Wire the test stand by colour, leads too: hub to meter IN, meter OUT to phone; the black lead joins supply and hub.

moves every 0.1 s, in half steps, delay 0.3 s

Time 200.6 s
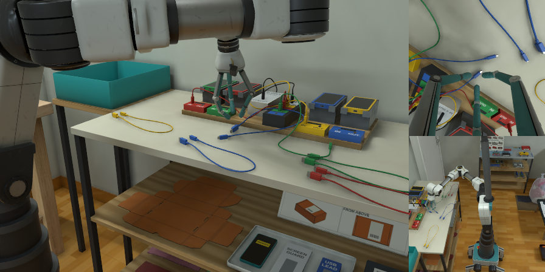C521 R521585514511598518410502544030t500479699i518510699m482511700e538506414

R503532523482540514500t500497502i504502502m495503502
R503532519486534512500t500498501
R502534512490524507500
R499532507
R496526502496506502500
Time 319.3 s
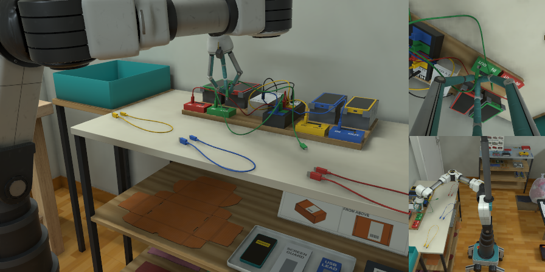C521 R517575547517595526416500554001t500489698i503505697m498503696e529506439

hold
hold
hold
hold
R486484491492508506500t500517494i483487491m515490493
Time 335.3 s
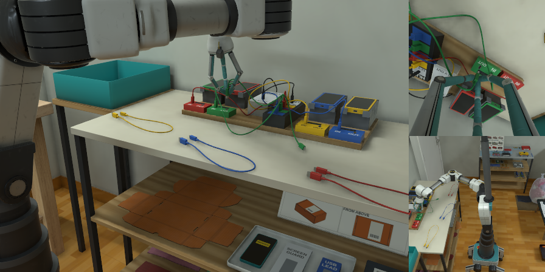C521 R517575547516595526416500554002t500488698i504504699m497504697e529507439

hold
hold
hold
hold
hold
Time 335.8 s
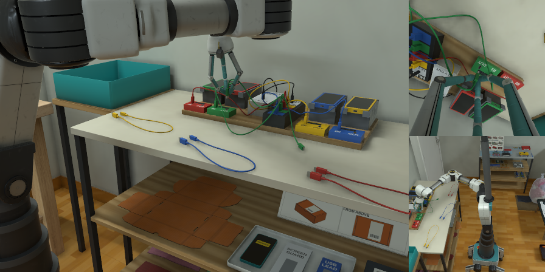C521 R517575547516595526416500554002t500488698i504504699m497504697e529507439

hold
R495522498511502492500
R492546497522502486500
R491556496522500486500
R492544497516500492500
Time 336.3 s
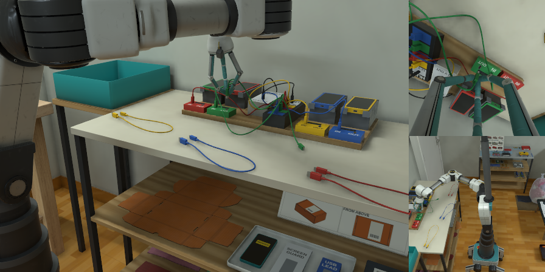C521 R517575547517595527416500554002t500488698i504504699m497504697e529507439

R493524499
hold
hold
hold
hold
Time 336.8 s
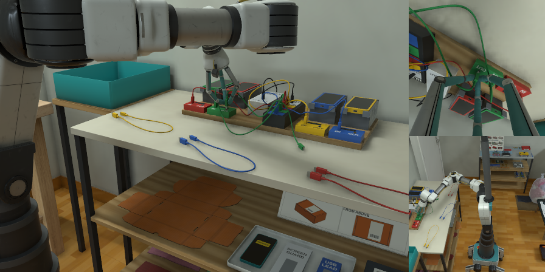C521 R517584548524590537416500555002t500488698i504504699m497504697e531514435

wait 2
R497498499505500497500
R496500497510500493500
R495504496
R496506497
R497508499
R497508499
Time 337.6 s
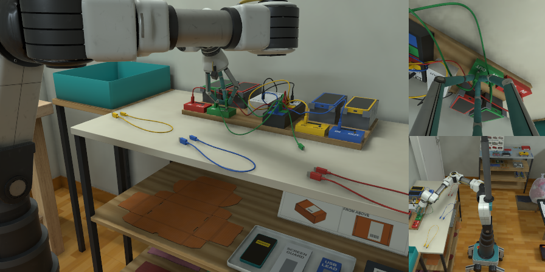C521 R517584548526588540416500555002t500488698i504504699m497504697e532515433

Rm530480482
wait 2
R497504499
R497506499500502500500
R497508499
R498510496500504500500
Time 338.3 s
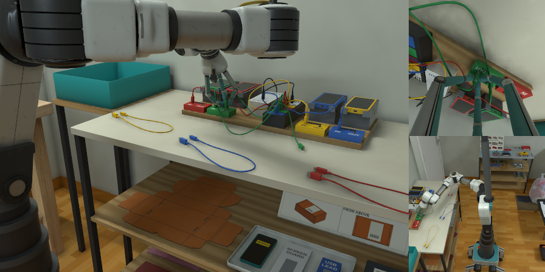C521 R516586548526587541416500554002t500488698i504504699m497504697e532516433

R498512496
R496514497
R496514497498502501500
hold
hold
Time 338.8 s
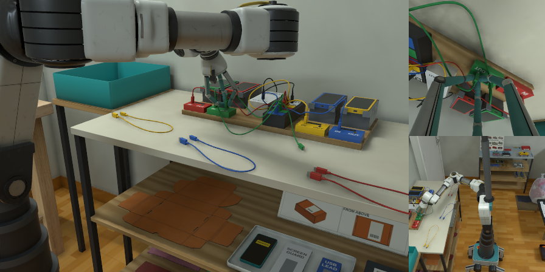C521 R516586548527587541417500556002t500488698i503504699m497504697e531517434

R497514495i465478478
R497518495t500529487i464477477m531480481e502502499
hold
R497518495
hold
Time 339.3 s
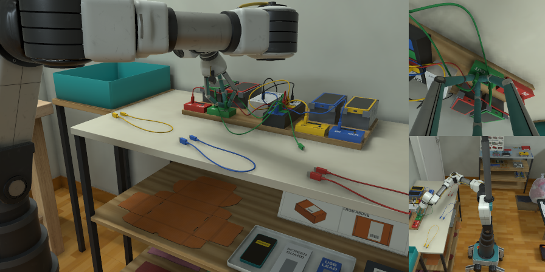C521 R516586548527587541418499557002t500488698i503504699m497504697e531517434

hold
R497520495t500533485i460474472m537477477
R497522495t500534484i458473471m538476476
Ri458473470m538476475
Rt500534484
R496516493
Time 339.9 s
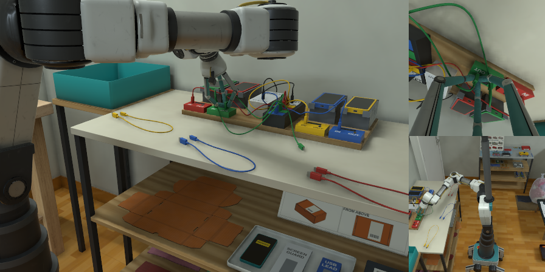C521 R516587548528587541417499556002t500489698i503504699m497504697e532517434

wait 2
R496518493
R496520493
hold
R496518493
R497510495
R497504495
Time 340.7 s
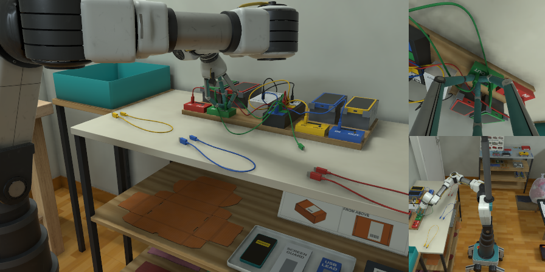C521 R516588548528587541417499556002t500489698i503504699m497504697e532517434

R497502495
Ri459473471
R495502496t500525489i470480480m527482484
R495500496t500507498i493493494m505494497
Rt500494501i511503500m489503502
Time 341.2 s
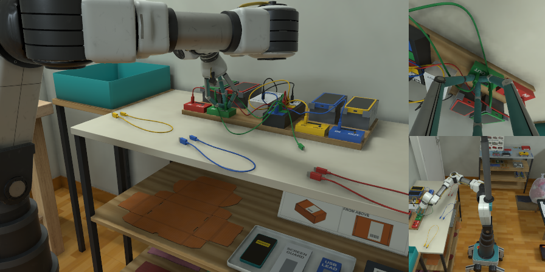C521 R517588548527587541417499556002t500489698i503505699m497505697e532517434

R497498495t500496502i509502501m491502503
R497490495t500491502i513505502m487505503
R499476498t500493501i512505501m490505501
R497460499i510504500m494503500
R495446498t500500499i502501500m499501500
R492430493t500495500i503502500m496502500
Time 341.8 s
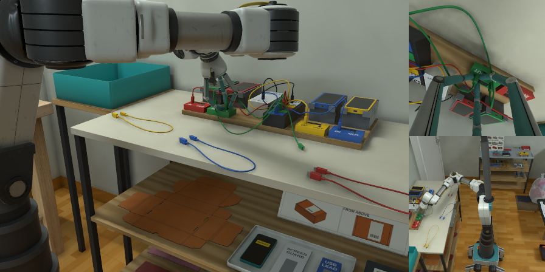C521 R517587547527588540418500557023t500481700i515509700m485509700e532516433

R489420488t500495500
R489418488e503458492
R489428488
R493452490
hold
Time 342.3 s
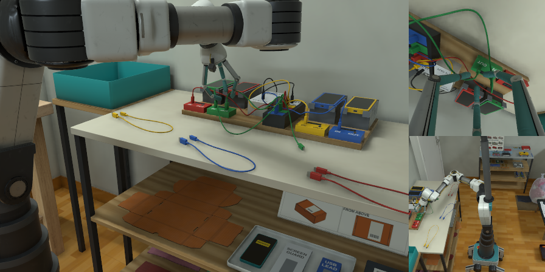C521 R516574546527587540418499557039t500474700i523513700m478513700e532509432

hold
hold
hold
hold
hold
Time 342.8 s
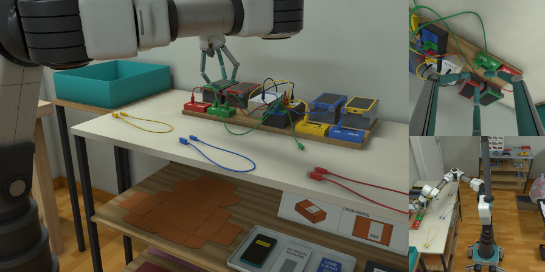C521 R515566544527588540418499557040t500473700i523513700m477513700e532506432

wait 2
R514502470499512507500t500502500i498499500m502499500
R533506438498524514500t500505500i495498500m505498500
R555510402499538523500t500505500
R566514380499546528500t500505500i495498500m505497500e537510390
R572516370497552529500t500509497i489493496m511493496
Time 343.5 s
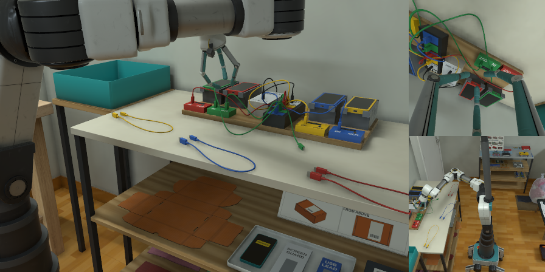C521 R517567540526589538421497562036t500476700i521512700m479512700e534507428

R573516367497554529500t500502500i499499500m501499500
R571514368496554527500i502501501m498501501
R571514368493554526500
R571516368492554524500e504502387
R571516368491556523500
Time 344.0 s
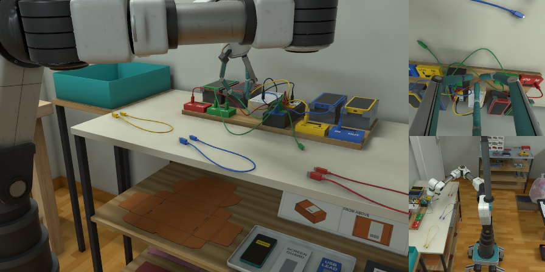C521 R530571515520593530448484584020t500483699i514508698m486508698e540509407

R571516368491556523500
R571516368491556521500
R573516367490556519500
R573516367489556517500
R571516368488558515500
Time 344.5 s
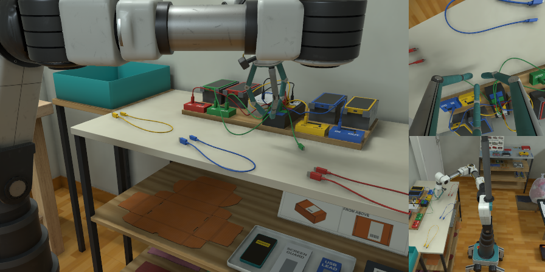C521 R547575481512598518495483598025t500481699i516510700m484509700e539510377

R570516371488558515500
R565520378487554514500
R559522392488548511500
R542530421489538508500
R526534450491528505500
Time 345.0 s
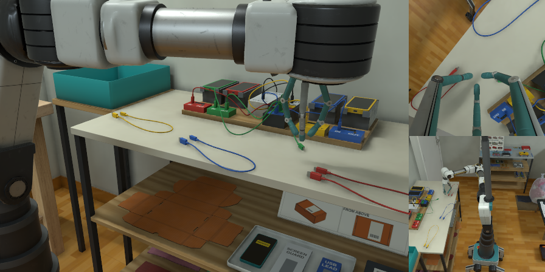C521 R562580451504600506539493592025t500481699i516510700m484509700e534511358

R512526476
R503512489497506499500
R498502496
hold
hold
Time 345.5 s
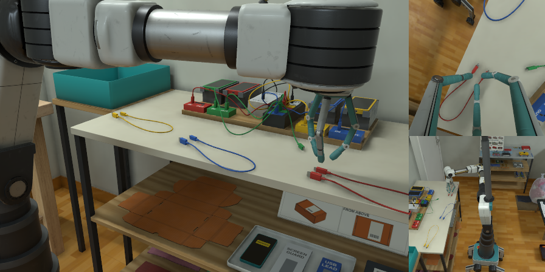C521 R568586440500600500556500583025t500481699i517510700m484509700e533512354

hold
hold
R487522500500506500500
R479546499500512500500
R478558498500512500500
R486552498
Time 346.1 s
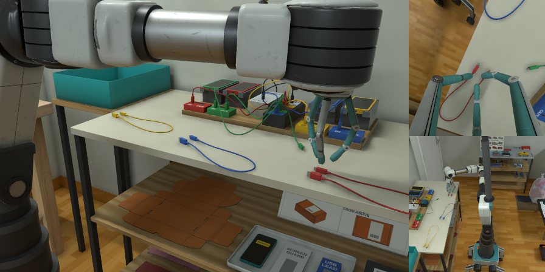C521 R568587440500600500557500582025t500481699i516510700m484509700e533512354

R490532498
hold
R496502500
hold
Rt500503500i498498500m503498500
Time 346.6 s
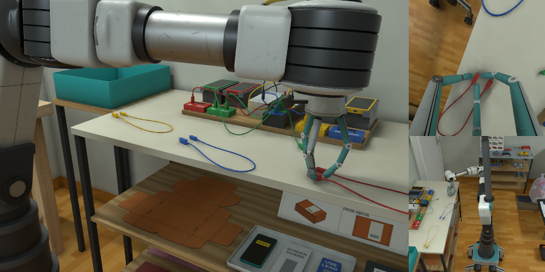C521 R565597439500600500561500579025t500481699i517510700m484509700e533513354

Rt500505500i496497500m504497500
Rt500505500i496497500m505497500
Rt500505500i495498500m505498500
Rt500505500i495498500m505498500
Rt500500499i495497500m505497500
Rt500499500i495496500m500499500
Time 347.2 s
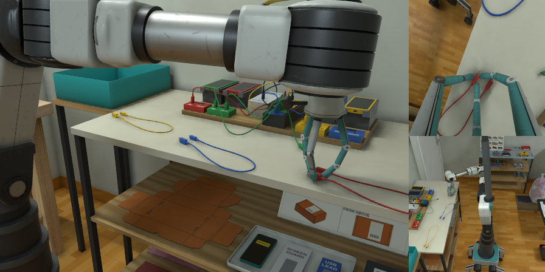C521 R565598439500600500561500579015t500486700i513507700m488507700e533513354

Ri495496499
Rt500503499i498498498m504497498
Rt500509497i494496497m510494496
Ri494495497
Ri492494497m508494497
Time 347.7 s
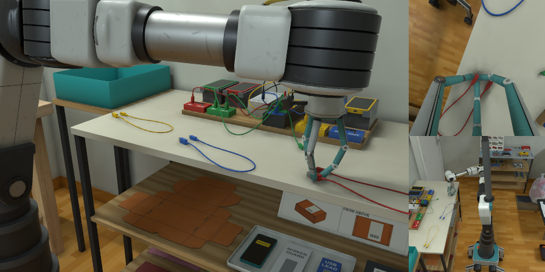C521 R565598440500600500561500579010t500485700i507505700m491506700e533513354

Rm506494497
Ri493495497
Ri494495497
hold
R498490501t500509497i492493496m508493496
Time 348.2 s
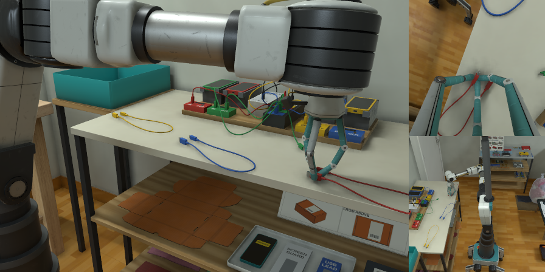C521 R565598439500600500561500579005t500487699i505505699m495505699e533513354

R494464510500492500500t500515495i485489493m515489493
R491434525500480500500t500518493i481487490m519487490
R478416561500460500500t500519493m519486490e519486544
R469414595500442500500
R460424622500432500500t500518493
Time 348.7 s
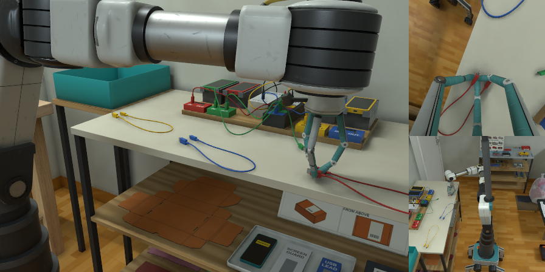C521 R565593441500600500558500582004t500487699i505504699m496504698e533513355

R457434633498428501500
R454438637500426500500
R453440640500426500500
R452440638502426499500
R452442638502426499500
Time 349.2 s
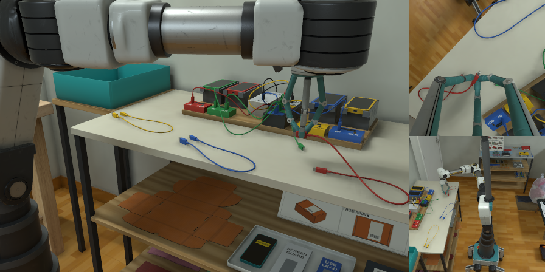C521 R559578463500600500518500598003t500488699i504504698m496504698e538510371

R453446640502424499500e489472639
R454456641500424500500
R454478641502422499500
R455504634502422499500
R465546602502430499500i482486491m518485491
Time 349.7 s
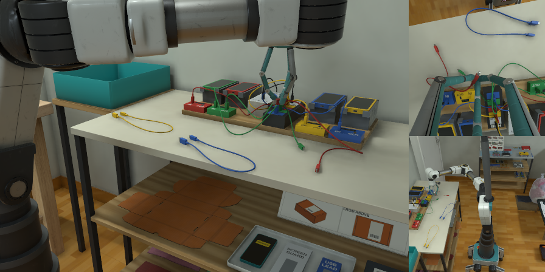C521 R549565498499600500456500590003t500488699i504504698m496504698e539504407

R476578567502444499500
R488588529502462499500
R496572509502476499500e498530510
R498542501502486499500
R497518499
